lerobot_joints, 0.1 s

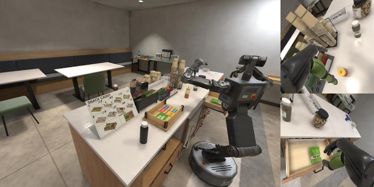R joints 73 65 -36 125 75 -104 48, 414 -290 455, 0 -1 -100, 100 0 0, 21, tips 15 29 124, 24 65 125, 7 65 125, -10 41 66, -21 40 59. L joints 114 70 -78 120 86 -92 49, 419 288 491, 0 1 -100, -100 1 0, 96, tips 15 12 123, 24 -105 124, 6 -106 125, -10 -40 69, -22 -39 66. Torso joints 442. Base. Camera -883 1110 888, 90 -13 -43, -13 -99 4
{"right_j1.pos": 73.3, "right_j2.pos": 65.5, "right_j3.pos": -35.8, "right_j4.pos": 125.0, "right_j5.pos": 75.0, "right_j6.pos": -103.5, "right_j7.pos": 47.6, "right_grip.pos": 22, "right_thumb_x.pos": 14.8, "right_thumb_y.pos": 28.8, "right_thumb_z.pos": 124.2, "right_index_x.pos": 23.9, "right_index_y.pos": 64.7, "right_index_z.pos": 125.0, "right_middle_x.pos": 6.6, "right_middle_y.pos": 64.8, "right_middle_z.pos": 125.0, "right_ring_x.pos": -10.1, "right_ring_y.pos": 40.7, "right_ring_z.pos": 65.5, "right_little_x.pos": -21.2, "right_little_y.pos": 39.6, "right_little_z.pos": 59.2, "left_j1.pos": 113.9, "left_j2.pos": 70.2, "left_j3.pos": -77.8, "left_j4.pos": 119.9, "left_j5.pos": 85.9, "left_j6.pos": -92.2, "left_j7.pos": 48.6, "left_grip.pos": 100, "left_thumb_x.pos": 15.1, "left_thumb_y.pos": 12.2, "left_thumb_z.pos": 123.0, "left_index_x.pos": 23.9, "left_index_y.pos": -105.4, "left_index_z.pos": 124.3, "left_middle_x.pos": 5.9, "left_middle_y.pos": -106.2, "left_middle_z.pos": 125.3, "left_ring_x.pos": -10.2, "left_ring_y.pos": -39.8, "left_ring_z.pos": 69.2, "left_little_x.pos": -22.1, "left_little_y.pos": -39.0, "left_little_z.pos": 65.9, "t1.pos": 442.3, "forward.pos": 0.0, "left.pos": 0.0, "turn_left.pos": 0.0}

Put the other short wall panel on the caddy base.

{"right_j1.pos": 73.3, "right_j2.pos": 65.5, "right_j3.pos": -35.8, "right_j4.pos": 125.0, "right_j5.pos": 75.0, "right_j6.pos": -103.5, "right_j7.pos": 47.6, "right_grip.pos": 22, "right_thumb_x.pos": 14.8, "right_thumb_y.pos": 28.7, "right_thumb_z.pos": 124.3, "right_index_x.pos": 23.9, "right_index_y.pos": 65.1, "right_index_z.pos": 125.0, "right_middle_x.pos": 6.6, "right_middle_y.pos": 64.8, "right_middle_z.pos": 125.0, "right_ring_x.pos": -10.1, "right_ring_y.pos": 40.8, "right_ring_z.pos": 65.4, "right_little_x.pos": -20.9, "right_little_y.pos": 39.6, "right_little_z.pos": 59.3, "left_j1.pos": 113.9, "left_j2.pos": 70.2, "left_j3.pos": -77.8, "left_j4.pos": 119.9, "left_j5.pos": 85.9, "left_j6.pos": -92.2, "left_j7.pos": 48.5, "left_grip.pos": 100, "left_thumb_x.pos": 15.0, "left_thumb_y.pos": 11.9, "left_thumb_z.pos": 123.1, "left_index_x.pos": 23.8, "left_index_y.pos": -104.4, "left_index_z.pos": 124.3, "left_middle_x.pos": 5.9, "left_middle_y.pos": -105.2, "left_middle_z.pos": 125.3, "left_ring_x.pos": -10.2, "left_ring_y.pos": -39.8, "left_ring_z.pos": 66.2, "left_little_x.pos": -20.6, "left_little_y.pos": -38.4, "left_little_z.pos": 60.5, "t1.pos": 442.3, "forward.pos": 0.0, "left.pos": 0.0, "turn_left.pos": 0.0}
